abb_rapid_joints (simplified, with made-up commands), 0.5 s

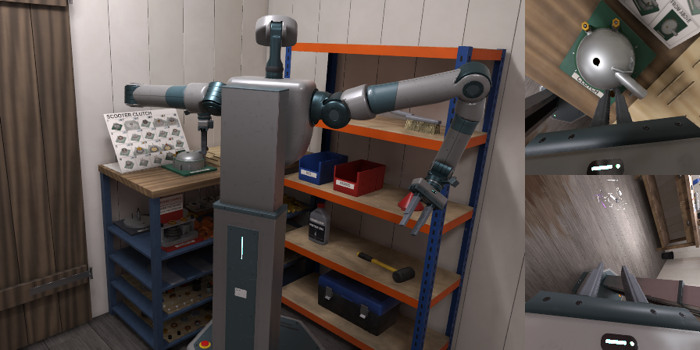R joints 12 111 -78 124 -72 62 -34, 16 -530 899, -64 30 -71, -31 74 60, 42. L joints 49 86 -57 123 -96 85 150, 417 494 951, 0 0 -100, 92 40 0, 12. Torso joints 751. Base. Camera -1478 -582 1470, 89 36 -28, 38 -92 4
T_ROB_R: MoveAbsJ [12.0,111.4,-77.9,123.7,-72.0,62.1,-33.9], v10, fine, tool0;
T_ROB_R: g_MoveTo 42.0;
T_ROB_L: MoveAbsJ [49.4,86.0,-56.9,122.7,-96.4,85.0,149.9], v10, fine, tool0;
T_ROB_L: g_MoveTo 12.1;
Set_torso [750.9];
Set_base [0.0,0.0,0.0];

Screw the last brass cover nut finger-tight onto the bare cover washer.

T_ROB_R: g_MoveTo 42.6;
T_ROB_L: MoveAbsJ [48.7,85.9,-56.2,122.6,-96.4,85.0,106.2], v10, fine, tool0;
T_ROB_L: g_MoveTo 0.1;
